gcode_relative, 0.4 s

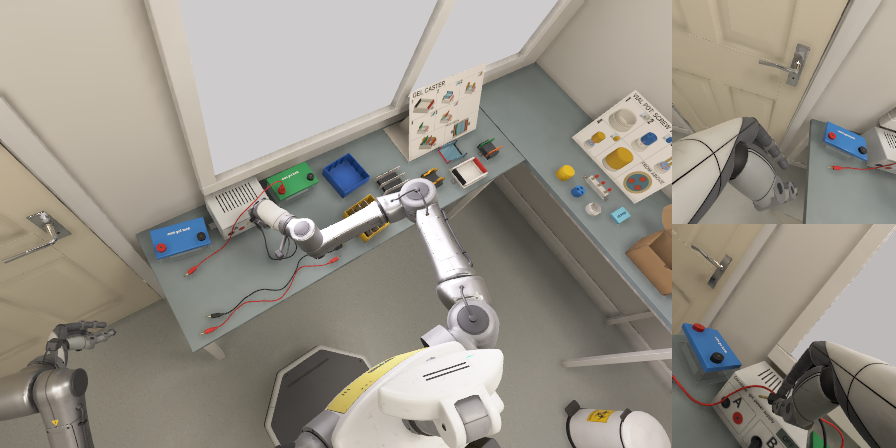R 693 -15 937, 41 11 -90, 86 29 43, 0, tips 17 40 134, 17 62 135, 7 49 68, -11 47 60. L 567 461 1021, -2 -72 -70, -83 -37 41, 10, tips 15 -32 134, 16 -69 135, 7 -46 79, -11 -43 71. Base. Camera 238 218 2029, 25 -37 -89, -54 -82 18

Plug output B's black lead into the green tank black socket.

T1 G91 G1 X30.0 Y-102.7 Z9.8 A-19.1 B-5.3 C16.6 S0.0
T2 G91 G1 X0.0 Y0.0 Z0.0 A0.0 B0.0 C0.0 S9.8
